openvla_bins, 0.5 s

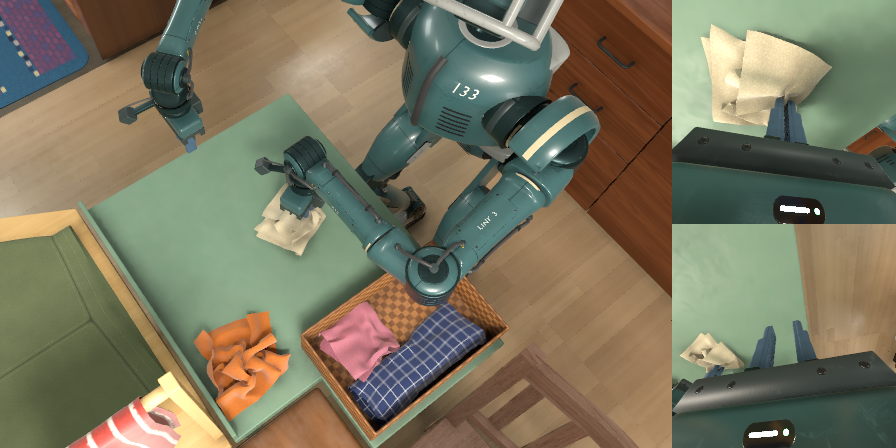R -295 -165 1275, -4 42 91, -60 -74 31, 25. L -62 -30 1330, -4 41 91, 51 -78 37, 4. Base. Camera 1212, 4 -42 -91

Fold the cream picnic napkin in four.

128 128 128 128 128 128 59 127 128 128 128 128 127 32 128 128 128
